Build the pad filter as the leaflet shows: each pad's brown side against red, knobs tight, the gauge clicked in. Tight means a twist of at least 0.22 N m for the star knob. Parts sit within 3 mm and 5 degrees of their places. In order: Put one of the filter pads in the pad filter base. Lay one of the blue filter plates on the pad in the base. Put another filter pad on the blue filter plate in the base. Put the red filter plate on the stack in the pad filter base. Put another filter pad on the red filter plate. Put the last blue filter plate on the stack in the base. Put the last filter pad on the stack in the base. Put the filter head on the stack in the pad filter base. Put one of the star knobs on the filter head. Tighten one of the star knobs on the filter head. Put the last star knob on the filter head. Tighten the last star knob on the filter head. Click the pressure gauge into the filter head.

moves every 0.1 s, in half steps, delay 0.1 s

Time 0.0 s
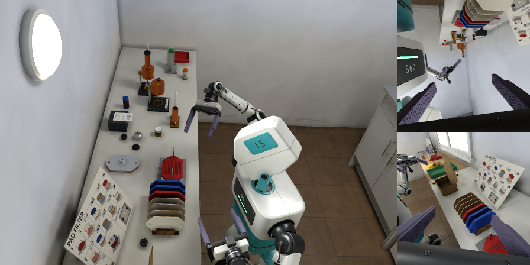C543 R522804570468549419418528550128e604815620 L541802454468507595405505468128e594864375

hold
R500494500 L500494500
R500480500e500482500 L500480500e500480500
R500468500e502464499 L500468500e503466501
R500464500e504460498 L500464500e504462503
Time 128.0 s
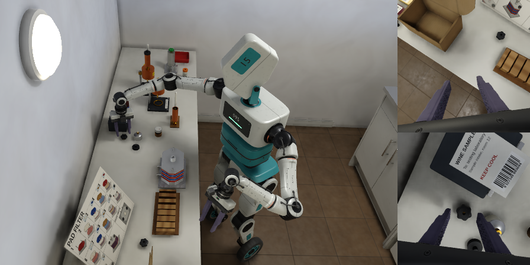C543 R415885645500600500592500539060e483801672 L537843467470591473433500574060e623814473

R500534500
R500518500
hold
R500500502
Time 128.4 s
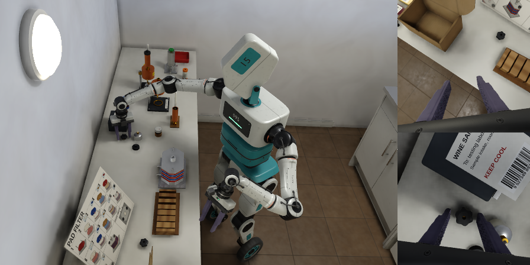C543 R415889645500600500592500539060e483803670 L537843467470591473433500574060e623814473

R500500502500500500460
R500500500500500500460
R500500500500500500460
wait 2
R500500500
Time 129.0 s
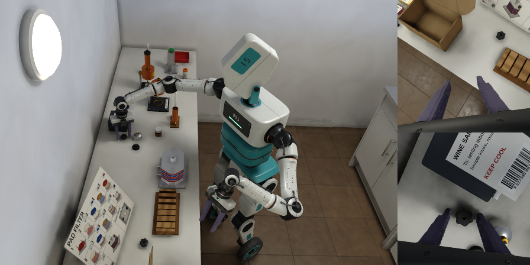C543 R415890645500600500592500539060e483803670 L537843467470591473433500574060e623814473

R500500500500500500460
R500500500500500500463
hold
hold
R502474500e499480510
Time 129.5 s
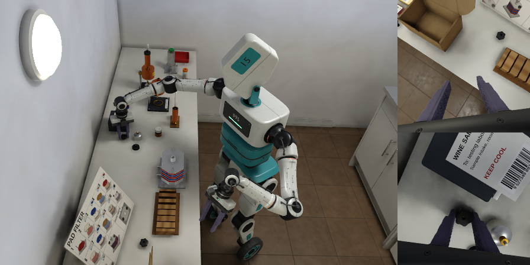C543 R415890645500600500592500539037e483803670 L537843467470591473433500574060e623814473

R504446496500498500500
R521424489500488500500
R539416480500476500500
R552414473500468500500
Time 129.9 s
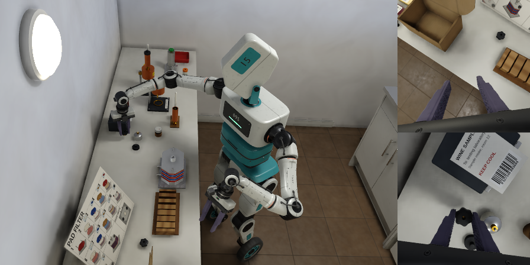C543 R419875643499600500588501548037e485795678 L537843467470591473433500574060e624814473

R558420469500464498500
R560434470500462498500
R562448468500462498500
R562458468500460498500
